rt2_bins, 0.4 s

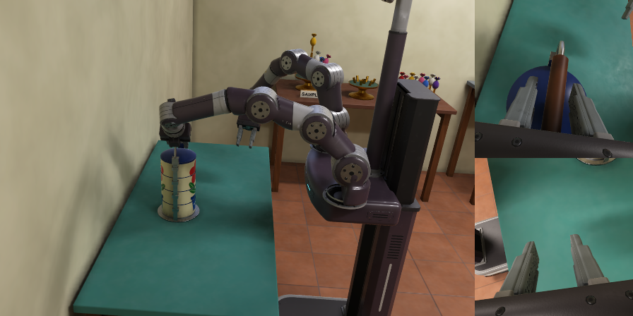R 374 -334 153, 14 67 -73, 99 -17 4, 42. L 596 -27 270, 1 -71 -70, -100 -2 1, 42. Base. Camera 366 1375 877, 2 -91 -42, -100 -4 5

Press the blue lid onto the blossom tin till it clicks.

0 128 128 128 128 128 128 141 119 170 164 129 128 127 1 128 128 128
